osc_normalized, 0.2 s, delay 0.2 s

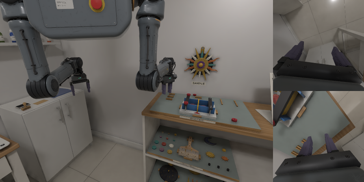R 323 -413 122, 0 0 -100, -40 92 0, 42. L 359 201 148, 0 0 -100, -50 87 0, 94. Base. Camera -567 -134 456, 94 -6 -33, -8 -100 -4

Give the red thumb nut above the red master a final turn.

[-0.014, -0.163, -0.002, 0.002, 0.002, 0.556, 0.10, 0.000, 0.000, 0.000, 0.000, 0.000, 0.000, -1.00, 0.000, 0.000, 0.000]
